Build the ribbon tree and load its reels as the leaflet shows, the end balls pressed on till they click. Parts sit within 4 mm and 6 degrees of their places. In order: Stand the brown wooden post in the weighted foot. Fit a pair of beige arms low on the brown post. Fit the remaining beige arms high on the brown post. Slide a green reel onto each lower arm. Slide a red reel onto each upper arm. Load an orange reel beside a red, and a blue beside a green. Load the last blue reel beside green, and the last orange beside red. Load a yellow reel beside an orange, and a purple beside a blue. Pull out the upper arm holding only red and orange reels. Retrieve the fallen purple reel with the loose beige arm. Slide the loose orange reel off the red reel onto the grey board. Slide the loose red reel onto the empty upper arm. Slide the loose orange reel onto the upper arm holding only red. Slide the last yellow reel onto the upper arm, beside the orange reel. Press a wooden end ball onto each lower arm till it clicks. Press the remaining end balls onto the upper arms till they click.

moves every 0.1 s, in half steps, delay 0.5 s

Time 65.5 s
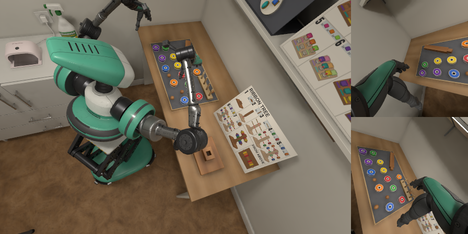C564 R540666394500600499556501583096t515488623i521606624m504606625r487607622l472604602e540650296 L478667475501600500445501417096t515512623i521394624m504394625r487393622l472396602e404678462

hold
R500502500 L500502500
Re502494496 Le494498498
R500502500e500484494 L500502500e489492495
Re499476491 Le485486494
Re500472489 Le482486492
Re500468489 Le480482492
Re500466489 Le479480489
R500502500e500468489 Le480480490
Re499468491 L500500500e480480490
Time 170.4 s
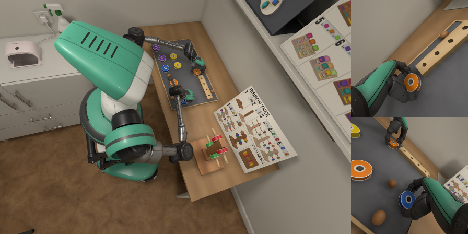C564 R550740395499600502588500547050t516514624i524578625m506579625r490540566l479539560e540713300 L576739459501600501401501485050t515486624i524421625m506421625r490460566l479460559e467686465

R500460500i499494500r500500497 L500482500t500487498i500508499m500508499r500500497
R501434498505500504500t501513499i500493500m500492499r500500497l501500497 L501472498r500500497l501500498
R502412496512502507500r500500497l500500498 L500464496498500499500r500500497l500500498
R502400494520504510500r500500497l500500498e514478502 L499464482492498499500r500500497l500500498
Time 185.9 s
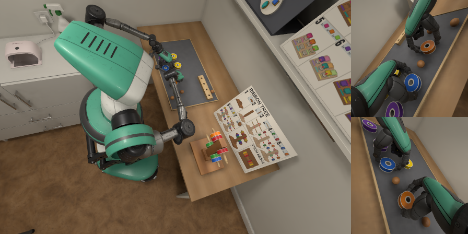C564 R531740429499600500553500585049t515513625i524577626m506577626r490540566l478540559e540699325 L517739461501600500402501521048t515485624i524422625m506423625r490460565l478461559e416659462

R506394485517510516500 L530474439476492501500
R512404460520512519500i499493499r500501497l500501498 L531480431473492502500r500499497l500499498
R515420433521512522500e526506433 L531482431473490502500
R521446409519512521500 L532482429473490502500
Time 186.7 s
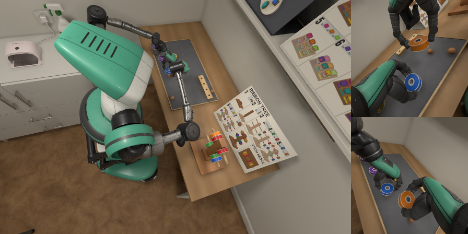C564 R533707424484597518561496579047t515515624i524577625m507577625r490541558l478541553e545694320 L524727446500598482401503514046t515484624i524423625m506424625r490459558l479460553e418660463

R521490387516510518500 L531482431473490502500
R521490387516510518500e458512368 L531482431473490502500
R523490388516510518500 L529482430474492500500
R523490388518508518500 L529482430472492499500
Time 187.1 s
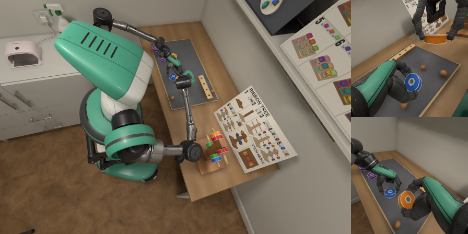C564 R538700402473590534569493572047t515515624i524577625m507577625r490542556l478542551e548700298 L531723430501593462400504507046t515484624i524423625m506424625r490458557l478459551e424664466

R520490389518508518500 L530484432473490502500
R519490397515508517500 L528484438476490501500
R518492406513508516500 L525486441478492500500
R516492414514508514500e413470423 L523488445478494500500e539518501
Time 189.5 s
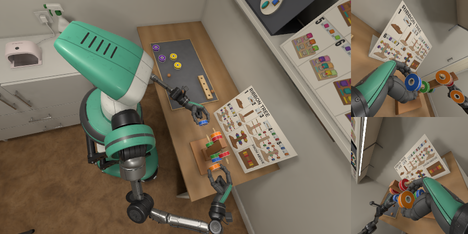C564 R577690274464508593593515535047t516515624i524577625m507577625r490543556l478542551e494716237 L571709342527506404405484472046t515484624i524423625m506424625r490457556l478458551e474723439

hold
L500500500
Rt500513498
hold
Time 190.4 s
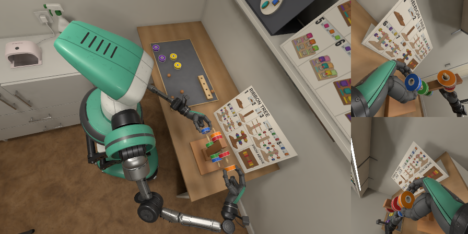C564 R593691275470495595593521531047t515514624i524577625m507577625r490543556l478542551e505712237 L574714334532496405407480470046t515484624i524423625m506424625r490457556l478458551e472732423

R500498511 L498504490500496500500
R500498511498498499500 L498504490500496500500
R498498510 L499502491
R496498509 L502500490
R496498509 L505500489
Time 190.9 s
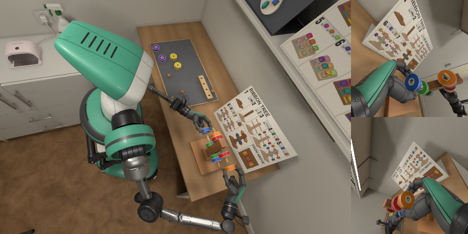C564 R592691275470495595593521531047t515514624i524576625m507577625r490543556l478542551e505712237 L574714333533496406407480469046t515484624i524423625m506424625r490457556l478458551e472733423

R496498509 L503498488
R496498509 L502498490
R496498509 L502500490
R495498511 L504498491
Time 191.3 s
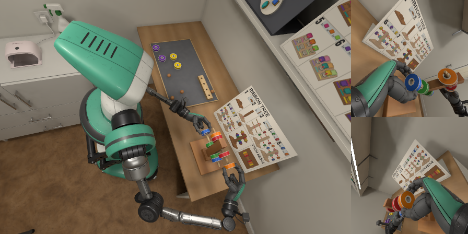C564 R592690278468496595592521532047t515514624i524576625m507577625r490543556l478542551e505712238 L574715331535496406408481467046t515484624i524423625m506424625r490457556l478458551e470735418

R495500511 L504498491t502487499
R496500509 L502498490
R496498509 L502498490
R496498509 L502500490
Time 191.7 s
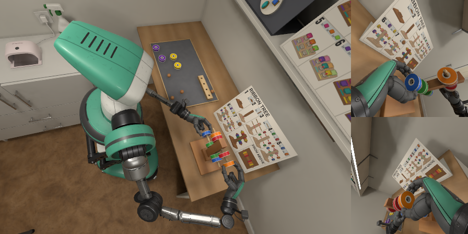C564 R591690280468496595592521532047t515514624i524576625m507577625r490543556l478542551e504713238 L575715329535496406408481467046t515484624i524423625m506424625r490457556l478458551e471735416

R496498509 L504500491
R496498509 L504498491
R496498509 L504498491
R496500509500502500500 L501500492
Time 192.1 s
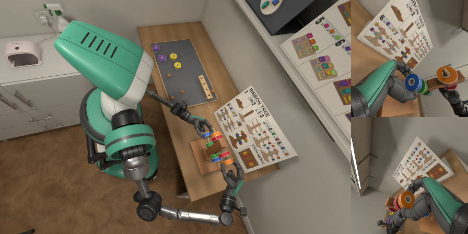C564 R591690282468496595592521532047t515514624i524576625m507577625r490543556l478542551e503714238 L576715327535496406408480467046t515485624i524423625m506424625r490457556l478458551e472735414

R496500509 L501498492
R494498508 L502498490500502500500
R494498508 L504498491
R496500509 L504500491
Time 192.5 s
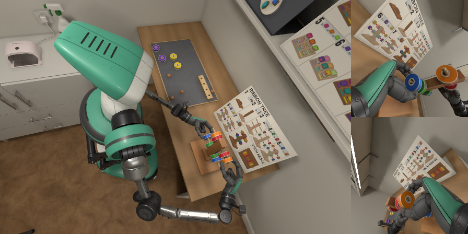C564 R590690284468496595592521532047t515514624i524576625m507577625r490543556l478542551e503715239 L577715325535496406408480467046t515485624i524423625m506424625r490457556l478458551e473736412

R496500509500502500500 L504500491
R496498509 L503498493
R496498509 L503498493
R496500509 L504500491
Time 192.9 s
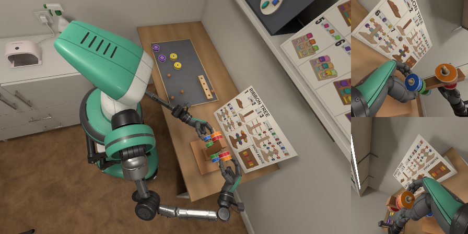C564 R589690286469496595593521531047t515514624i524576625m507577625r490543556l478542551e501716239 L577715323534496406408480467046t515485624i524423625m506424625r490457556l478458551e474736410

R494500508500502500500t501512499i499494499 L504500491500502500500t500488498m500505499
R496498505499502502500t500505500i500497500m500497500 L502498494501502498500t500495500i500503500m500502500
R498498504t500499500i500501500m500501500 Lt500501500i500499500m500499500
L497500501501500498500i500499500
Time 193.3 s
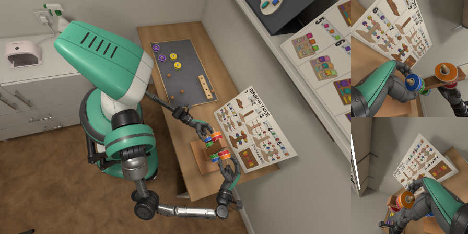C564 R588690288470496595593521530047t515514624i524576625m507577625r490543556l478542551e500716239 L578715321534496406407480468046t515485624i524423625m506424625r490457556l478458551e475735409

Rt500499500i500502500m500502500 Lt500501500i500498500m500498500
Rt500498500i500502500m500502500 L500500500t500502500i500498500m500498500
Rt500496500i500504500m500504500 Lt500504500i500496500m500496500
Rt500496500i500506500m500506500r500499502l500498503 Lt500505500i500495500m500494500r500500503l500501504
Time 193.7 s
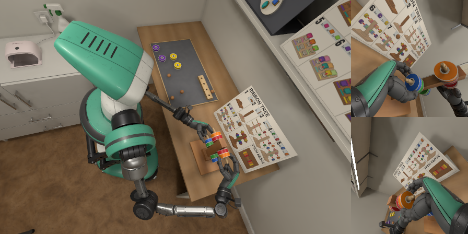C564 R587690289471496596593522529048t515513624i524577625m507577626r490543556l478542551e499717239 L579715319533496406407481468047t515485625i524422625m506424625r490457556l478458551e476735407

Rt500498500r500498506l500499503 Lr500501504l500501503
Rr500498506l500499504 Lm500497500r500502507l501502505
R504500486r500500502 L497500507l500500503
R510502470r500500502l501498504 L492500518m500499500r500499503l500500503e495498522
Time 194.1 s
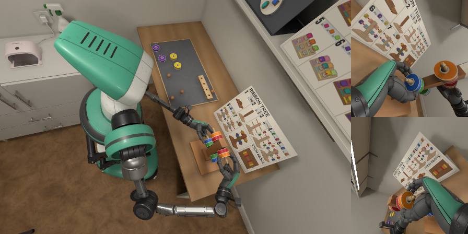C564 R587690289471496596593522529053t515511624i524579625m507580626r490543556l478542551e499717239 L578715319533496406407482468052t515487625i524420625m506421625r490457556l478458551e476735408

R513504447r500500502 L489500532r500500502l500500502e490498535
R510508430l501499503 L486502544t500499500r500500502e483496545
R479518435496498498500r500500502 L483502556502500501500l501500501e481494555
R438530452494498498500i499500500r500500502 L483500562504498502500r500501501l501500501e481488561
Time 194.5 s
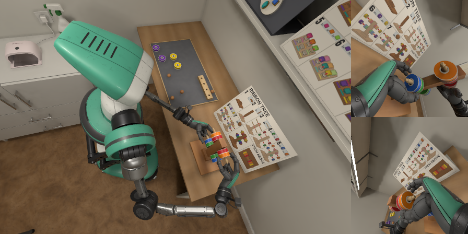C564 R588690289471496596593522529061t515509624i524584625m507585626r490540562l478541555e499717239 L578715319533496406407482468061t515492625i524415625m506416625r490459562l478460555e476735407

R410538471493496495500 L483500567510498506500e487480568
R400538486492496494500r500500501 L485498572516498509500l500501501e493468575
R405534515489494491500 L488498575521496511500
R415526549485492489500 L489496578522496514500
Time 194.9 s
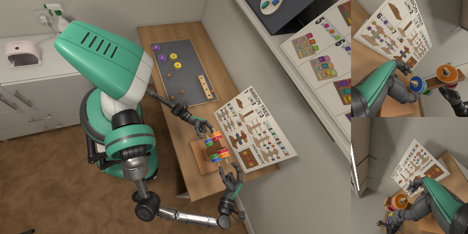C564 R590691277471496596593522529061t515509624i524585625m507585626r490540564l479539559e501715238 L576715327533496406407482468061t515492625i524415625m506415625r490459565l478460558e473735414

R433514578481492488500e440514518 L489496578522496514500
R451502597481492488500e457508515 L491496579522496514500
R461496605484492487500e473506513 L492498577522496514500
R466496607484492487500 L490498576523496512500
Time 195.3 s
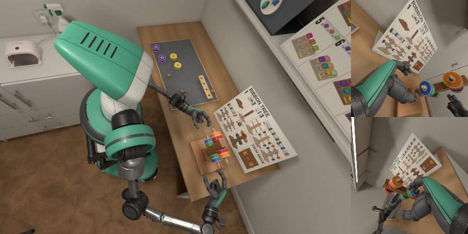C564 R571699271470503595593520529061t515509624i523585625m507585626r490540566l479539559e487719239 L572715343535507407409480464061t515491625i524415625m506415625r490460566l479461559e470731429

R468496608481492488500 L490498576523496512500
R471496607481492488500 L492496577522496514500e488442549
R479500608480492485500 L493496575522496514500e486442544
R488504612479492483500 L491496574522496514500e483448536
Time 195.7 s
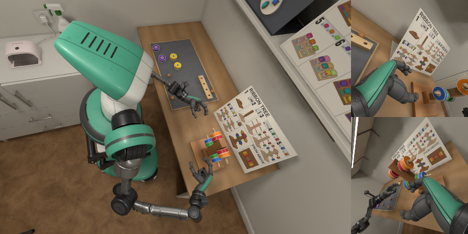C564 R557702288465518592593515532061t515509624i523585625m507585626r490540566l479539559e474723243 L570715360537526411413477457061t515491625i524415625m506415625r490460566l478461559e468721444

R500508610475492481500 L491496574524496514500e483452530
R511514609474492480500 L490498576524496514500e483456525
R521516606474490480500 L493498575523496512500e482460523
R528520600474490480500e632462494 L493498573521496511500
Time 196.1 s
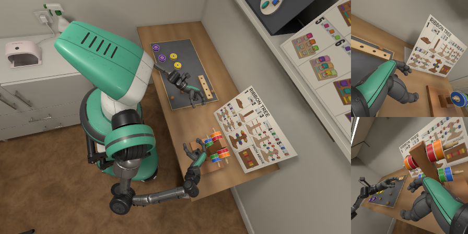C564 R550703311462534586592511536061t515509624i523585625m507585626r490540566l479539559e472723244 L568716377537544418417477450061t515491625i524415625m506415625r490460566l478461559e465709455

R533522594472492478500e627486533 L493498573522496514500
R534522594471492477500e619508567 L491498574522496514500
R533522598472492478500e609516591 L491498574522496514500
R532522600472492478500 L493496575522496514500
